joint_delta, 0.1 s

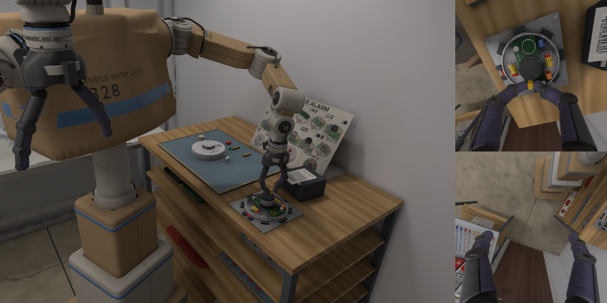R joints 151 41 -114 121 -84 46 73, 291 -289 463, 0 0 -100, 0 100 0, 126, tips 0 -74 146, 0 74 147. L joints 73 41 -96 86 -72 -11 9, 386 322 98, -1 0 -100, 57 82 -1, 7, tips 0 11 146, 0 -13 146. Torso joints 678. Base. Camera 761 -565 707, -47 76 -45, 83 55 5

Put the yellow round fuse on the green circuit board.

R500501501502501500502500i500500500 L491435485409527509476493t500492496i500512495 B500500500
